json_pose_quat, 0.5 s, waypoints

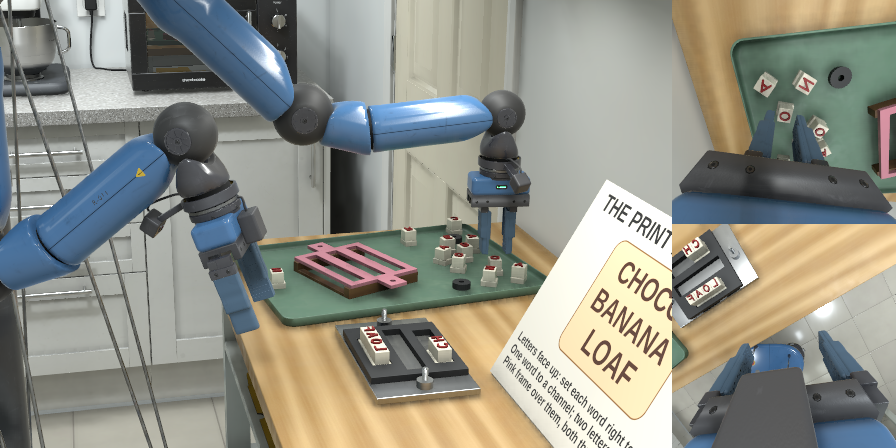R 404 -158 149, 34 6 -94, 17 -99 0, 94. L 609 428 54, 0 0 -100, -94 -35 0, 28. Base. Camera 866 -1338 661, -28 91 -31, 96 29 0
{"right": {"position": [0.404, -0.158, 0.149], "rotation": [0.014, -0.981, -0.085, -0.173], "gripper": 0.094}, "left": {"position": [0.609, 0.428, 0.054], "rotation": [0.000, -0.822, 0.570, -0.001], "gripper": 0.028}, "base": [0.000, 0.000, 0.000]}

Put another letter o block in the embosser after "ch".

{"left": {"position": [0.609, 0.428, 0.032]}}
